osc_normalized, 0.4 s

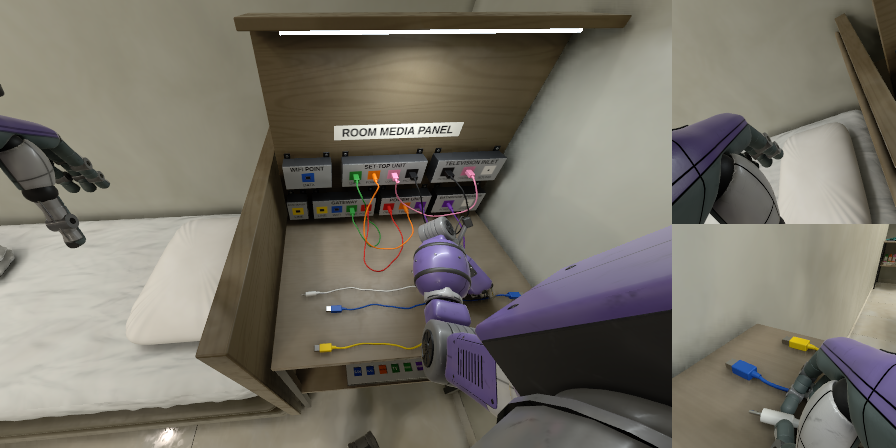R 229 -542 799, -13 -54 -83, -98 17 5, 0, tips 17 36 106, 18 57 109, 7 44 66, -10 41 58. L 468 153 1187, 0 0 -100, -100 0 0, 96, tips 15 12 123, 21 -106 124, 4 -106 125, -13 -107 122. Base. Head -27 46. Camera 131 -36 1376, 62 -31 -72, -45 -89 0

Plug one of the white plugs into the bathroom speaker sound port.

[-0.011, -0.263, 0.137, -0.050, -0.063, 0.168, 1.00, -0.004, -0.042, 0.037, -0.010, 0.037, 0.036, 0.000, 0.007, -0.016, 0.000, 0.003, -0.006, 0.000, 0.000, 0.000, 0.000, 0.000, 0.000, -1.00, 0.000, 0.000, 0.000, 0.000, 0.000, 0.000, 0.000, 0.000, 0.000, 0.000, 0.000, 0.000, 0.000, 0.000, 0.000, 0.000, 0.000]
